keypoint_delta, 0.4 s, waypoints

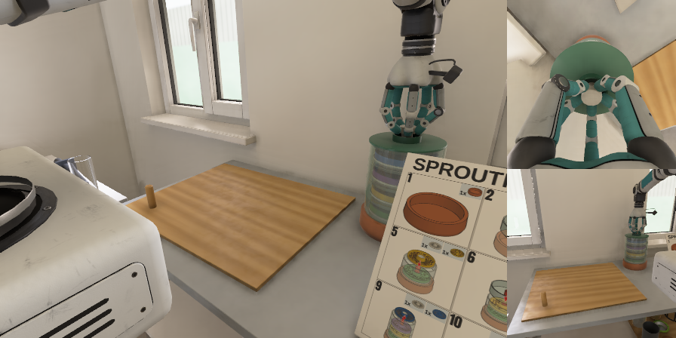R 329 179 657, 1 100 0, -74 0 68, 26, tips 0 -20 145, 20 -6 146, 13 17 145, -12 18 145, -20 -6 145. Base. Camera 434, -2 36 93, 100 6 0

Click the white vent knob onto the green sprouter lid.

R501496500487500510509500490t500522487i470511479m481473478r519474479l531510478 B500500500
